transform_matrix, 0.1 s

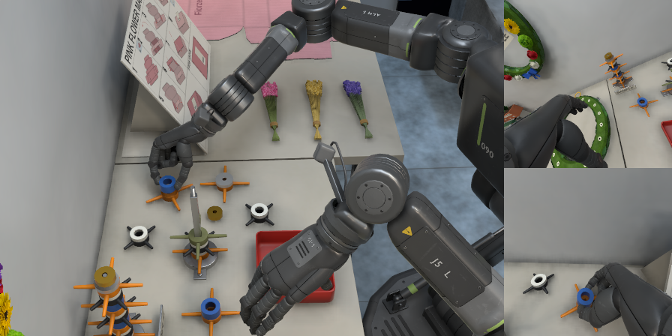R 658 -313 42, 33 38 -86, 76 -65 0, 16, tips 15 25 124, 15 68 125, 6 45 63, -10 43 56, -22 42 51. L 599 146 239, 0 0 -100, -100 0 0, 96, tips 15 12 123, 21 -106 124, 4 -106 125, -13 -107 122, -28 -104 102. Camera 811 560 973, -25 -65 -72, -93 37 -1
right matrix: 0.561 0.761 0.327 0.658 0.657 -0.649 0.383 -0.313 0.503 0.000 -0.864 0.042; gripper: 0.016; thumb: 0.015 0.025 0.124; index: 0.015 0.068 0.125; middle: 0.006 0.045 0.063; ring: -0.010 0.043 0.056; little: -0.022 0.042 0.051
left matrix: 0.001 -1.000 -0.004 0.599 -1.000 -0.001 0.001 0.146 -0.001 0.004 -1.000 0.239; gripper: 0.096; thumb: 0.015 0.012 0.123; index: 0.021 -0.106 0.124; middle: 0.004 -0.106 0.125; ring: -0.013 -0.107 0.122; little: -0.028 -0.104 0.102

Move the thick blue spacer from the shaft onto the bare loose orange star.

right matrix: 0.557 0.766 0.321 0.658 0.664 -0.643 0.383 -0.313 0.499 0.000 -0.866 0.040; gripper: 0.001; thumb: 0.016 0.035 0.122; index: 0.016 0.058 0.123; ring: -0.010 0.044 0.055
left matrix: 0.001 -1.000 -0.003 0.599 -1.000 -0.001 0.001 0.145 -0.001 0.003 -1.000 0.239
